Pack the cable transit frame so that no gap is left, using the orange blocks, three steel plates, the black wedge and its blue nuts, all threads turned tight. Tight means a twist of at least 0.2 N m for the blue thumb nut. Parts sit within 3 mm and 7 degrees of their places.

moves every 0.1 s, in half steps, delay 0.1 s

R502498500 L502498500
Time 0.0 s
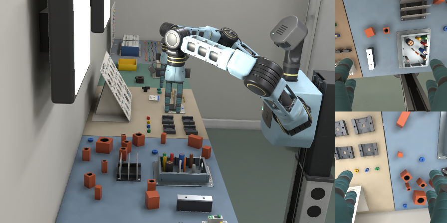C522 R507642703500600500495500400112t519434631i519566631m481566631r481434631e574600740 L513626591500600500505500600112t519566631i519434631m481434631r481566631e578589554

R502494500 L502494500
R502484500e496486498 L504484500e498486504
R504470500e498470498 L504470500e498470502
R504452500e498456498 L504452500e498454502
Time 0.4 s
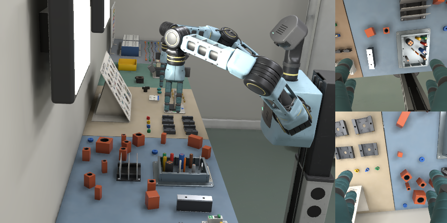C522 R507639703500600500495500400112t519434631i519566631m481566631r481434631e574598739 L513624591500600500505500600112t519566631i519434631m481434631r481566631e578587554

R504440500e496448496 L504438500e495448506
R504436500e497446494 L504436500e495446506
R502440500e497446494 L502440500e495446506
R502442500e496446496 L502442500e496446504
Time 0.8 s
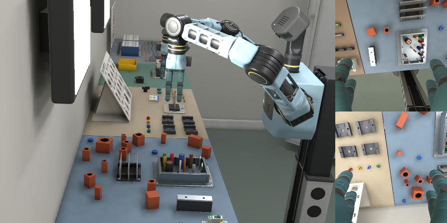C522 R507631703500600500495500400112t519434631i519566631m481566631r481434631e574591739 L513615591500600500505500600112t519566631i519434631m481434631r481566631e578580554

R502444500e496446498 L502444500e496446504
R504444500e498446498 L502444500e498446504
R504446500e498448498 L504446500e498448504
R504446500e496450498 L504446500e498448504
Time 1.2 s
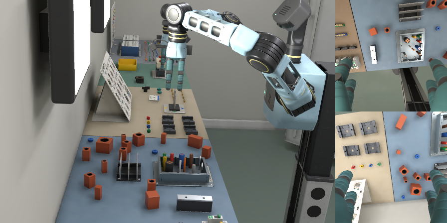C522 R507621703500600500495500400112t519434631i519566631m481566631r481434631e574582739 L513606591500600500505500600112t519566631i519434631m481434631r481566631e578571555

R504448500e496450498 L504448500e496448502
R502448500e496448498 L502448500e496448502
R502452500e496448498 L502452500e496448500
R502464498e496456500 L502464500e496456498
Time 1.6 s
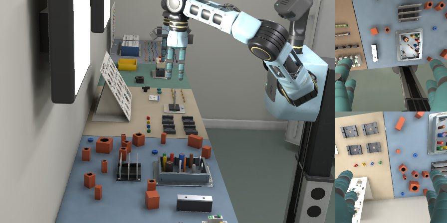C522 R507612703500600500495500400112t519434631i519566631m481566631r481434631e574573739 L513597591500600500505500600112t519566631i519434631m481434631r481566631e578562555

R504480498 L504480500e498472500
R504492500
hold
hold
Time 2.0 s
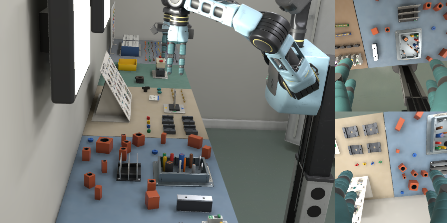C522 R507609703500600500495500400112t519434631i519566631m481566631r481434631e574567740 L513594591500600500505500600112t519566631i519434631m481434631r481566631e578556554

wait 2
E492505
E476516
E462525
E464524
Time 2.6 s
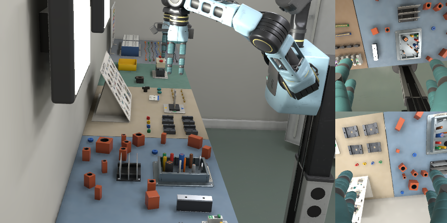C522 R507609703500600500495500400112t519434631i519566631m481566631r481434631e574567740 L513594591500600500505500600112t519566631i519434631m481434631r481566631e578556554

hold
hold
hold
hold
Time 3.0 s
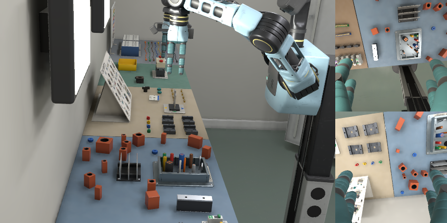C522 R507609703500600500495500400112t519434631i519566631m481566631r481434631e574567740 L513594591500600500505500600112t519566631i519434631m481434631r481566631e578556554

hold
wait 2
B500505505
B501517517
B501530531
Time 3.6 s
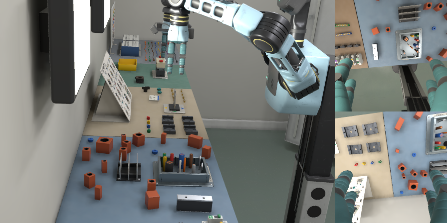C522 R507609701500600499496499400112t519434631i519566631m481566631r481434631e573567739 L513593590500600500504500600112t519566631i519434631m481434631r481566631e578556553

L501502480 B500536537
B500533534
B501522522
B504508508
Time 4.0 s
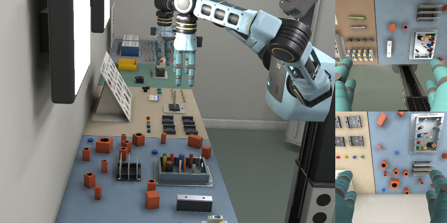C522 R501609670500600501506501400112t519434631i519566631m481566631r481434631e564567718 L519594560500600501494499600112t519566631i519434631m481434631r481566631e587556534

B512499499
B524497498
B534498499
B538500500
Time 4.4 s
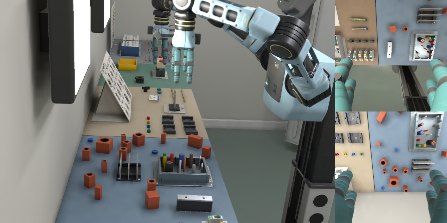C522 R494609675500600499506499400112t519434631i519566631m481566631r481434631e554568716 L512592565500600499494501600112t519566631i519434631m481434631r481566631e579556533

B536501500
B529501501
B518501500
hold
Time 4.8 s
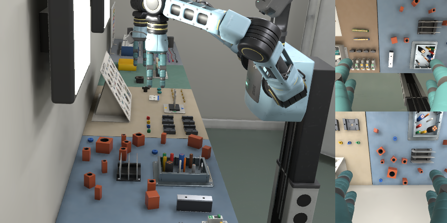C522 R478610669501600501507501400112t519434631i519566631m481566631r481434631e543567715 L496595558501600501493499600112t519566631i519434631m481434631r481566631e568556531

hold
B500499500
B503500501
B505500500
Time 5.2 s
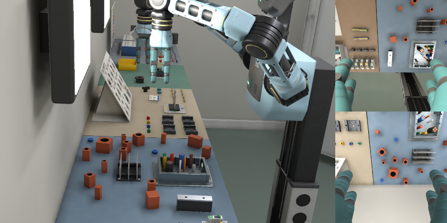C522 R481608671499600500506500400112t519434631i519566631m481566631r481434631e541567715 L499593561500600500494500600112t519566631i519434631m481434631r481566631e566556531

B505500500
B506500500
B507500500
B508500500
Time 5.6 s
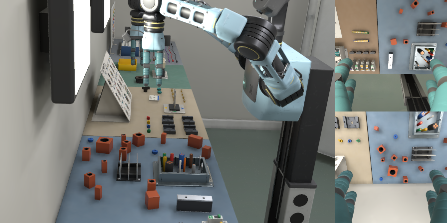C522 R476609670500600500506500400112t519434631i519566631m481566631r481434631e539567715 L494594560500600500494500600112t519566631i519434631m481434631r481566631e564556531

B508500500
B509500500
B510500500
B510500500
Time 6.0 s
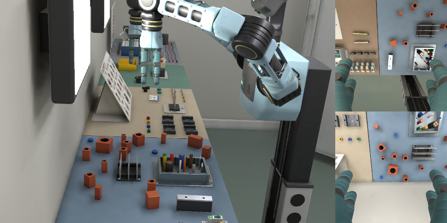C522 R474609670500600500506500400112t519434631i519566631m481566631r481434631e536567714 L492594560500600500494500600112t519566631i519434631m481434631r481566631e561556531

B510500500
B511500500
B511500500
B511500500
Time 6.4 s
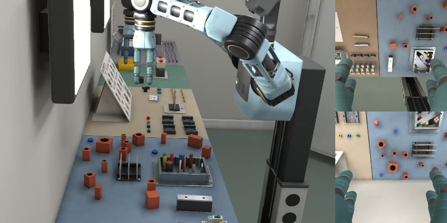C522 R469609670500600500506500400112t519434631i519566631m481566631r481434631e532567714 L487594560500600500494500600112t519566631i519434631m481434631r481566631e557556530

B511500500
B511500500
B511500500
B510500500
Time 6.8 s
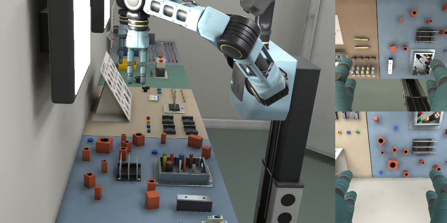C522 R464609670500600500506500400112t519434631i519566631m481566631r481434631e527567714 L482594559500600500494500600112t519566631i519434631m481434631r481566631e552556530

B510500500
B509500500
B508500500
B507500500
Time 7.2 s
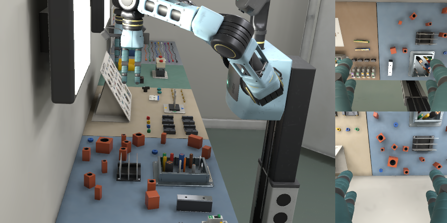C522 R460609669500600500506500400112t519434631i519566631m481566631r481434631e522567714 L478594559500600500494500600112t519566631i519434631m481434631r481566631e547556530

B507500500
B507500500
B506500500
B504500500
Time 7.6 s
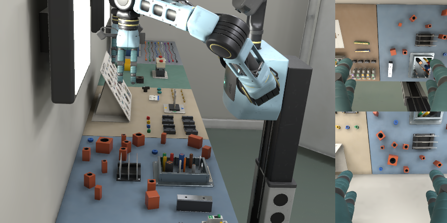C522 R458609669500600500506500400112t519434631i519566631m481566631r481434631e520567713 L476594559500600500494500600112t519566631i519434631m481434631r481566631e545556529

B503500500
hold
hold
B501500500
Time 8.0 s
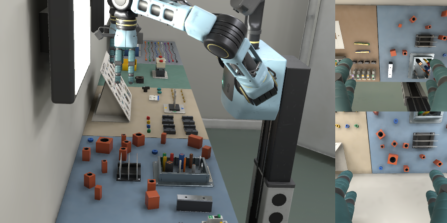C522 R456609669500600500506500400112t519434631i519566631m481566631r481434631e518567713 L474594559500600500494500600112t519566631i519434631m481434631r481566631e543556529

hold
B502500500
B503500500
B504500500
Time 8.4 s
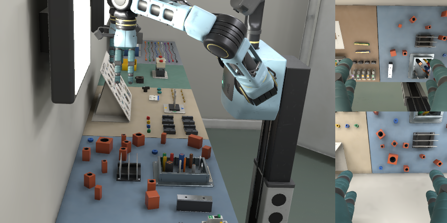C522 R456609669500600500506500400112t519434631i519566631m481566631r481434631e518567713 L474594559500600500494500600112t519566631i519434631m481434631r481566631e543556529

B505500500
B505500500
B505500500
B505500500
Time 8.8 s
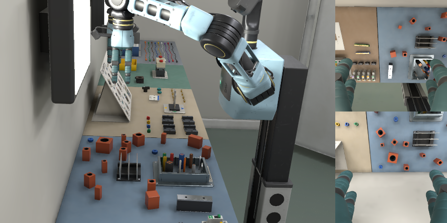C522 R454609669500600500506500400112t519434631i519566631m481566631r481434631e516567713 L472594559500600500494500600112t519566631i519434631m481434631r481566631e541556529

B505500500
B504500500
B503500500
B502500500
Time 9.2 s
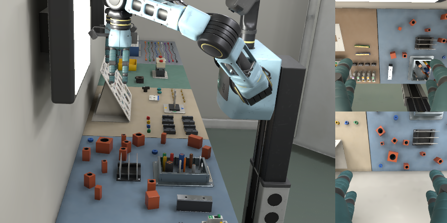C522 R452609669500600500506500400112t519434631i519566631m481566631r481434631e514567713 L470594559500600500494500600112t519566631i519434631m481434631r481566631e539556529

B502500500
hold
hold
hold
